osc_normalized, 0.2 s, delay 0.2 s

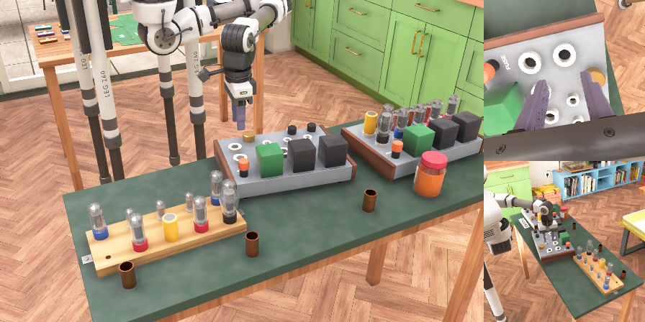R 551 76 145, 0 1 -100, -96 27 0, 39. Base. Camera 1504 -473 729, -73 42 -54, 51 86 -1

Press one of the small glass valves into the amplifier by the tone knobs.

[0.151, -0.245, 0.005, 0.000, 0.000, 0.000, 0.29, 0.000, 0.000, 0.000]
